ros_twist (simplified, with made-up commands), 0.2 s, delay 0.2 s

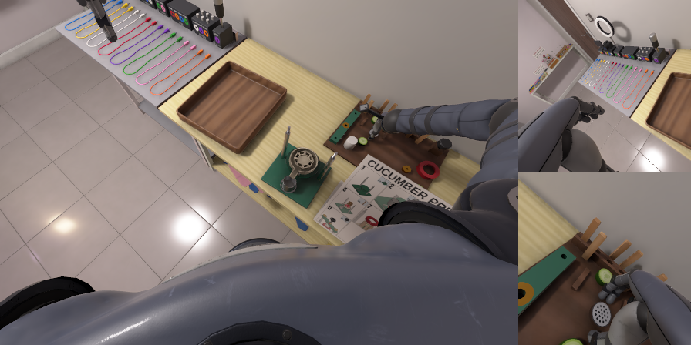R 502 -574 25, 0 0 -100, 68 -74 0, 47, tips 15 16 125, 24 77 125, 7 78 125, -10 40 66, -22 39 60. L 560 170 524, 1 0 -100, -97 -26 -1, 96, tips 15 12 123, 21 -106 124, 4 -106 125, -13 -107 122, -28 -104 102. Base. Head -12 66. Camera 108 -12 754, 40 -8 -91, -21 -98 0

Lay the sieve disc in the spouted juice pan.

right_twist: {linear: {x: 0.000, y: 0.000, z: 0.000}, angular: {x: 0.00, y: 0.00, z: 0.00}}
right_gripper: {position: 0.032}
right_thumb: {thumb_x: 0.000, thumb_y: 0.013, thumb_z: 0.000}
right_index: {index_x: 0.000, index_y: -0.019, index_z: 0.000}
right_middle: {middle_x: 0.000, middle_y: -0.019, middle_z: 0.000}
right_ring: {ring_x: 0.000, ring_y: 0.000, ring_z: 0.000}
right_little: {little_x: 0.000, little_y: 0.000, little_z: 0.000}
left_twist: {linear: {x: 0.000, y: 0.000, z: 0.000}, angular: {x: 0.00, y: 0.00, z: 0.00}}
left_gripper: {position: 0.096}
left_thumb: {thumb_x: 0.000, thumb_y: 0.000, thumb_z: 0.000}
left_index: {index_x: 0.000, index_y: 0.000, index_z: 0.000}
left_middle: {middle_x: 0.000, middle_y: 0.000, middle_z: 0.000}
left_ring: {ring_x: 0.000, ring_y: 0.000, ring_z: 0.000}
left_little: {little_x: 0.000, little_y: 0.000, little_z: 0.000}
cmd_vel: {linear: {x: 0.000, y: 0.000}, angular: {z: 0.00}}
head: {pan: 0.00, tilt: 0.00}
